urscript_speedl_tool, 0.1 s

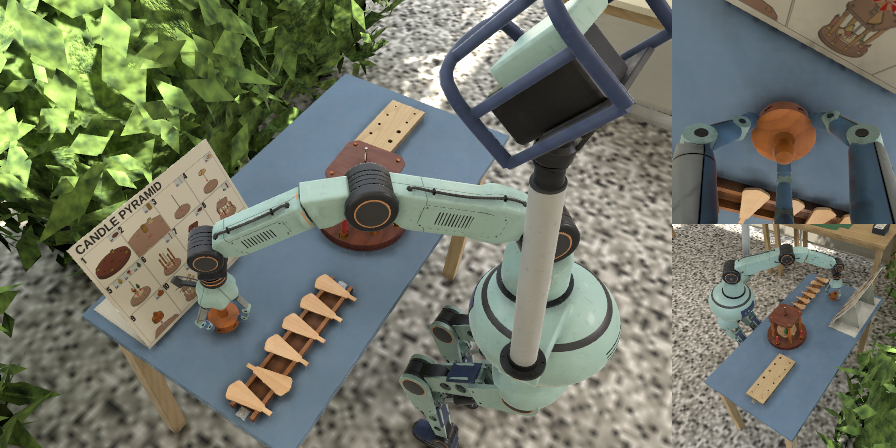R -257 1153 704, 0 100 1, 63 0 78, 62, tips 0 -39 146, 34 19 146, -34 19 146. Base. Camera 1186, 1 76 65, 100 -1 0

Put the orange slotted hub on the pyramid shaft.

speedl(in_tool([0.000, 0.001, -0.058, 0.00, 0.00, 0.00]), a=5)
rq_move(171)
set_thumb([0.000, 0.000, 0.000])
set_index([-0.021, -0.010, 0.001])
set_middle([0.011, -0.011, 0.002])
set_base([0.000, 0.000, 0.00])
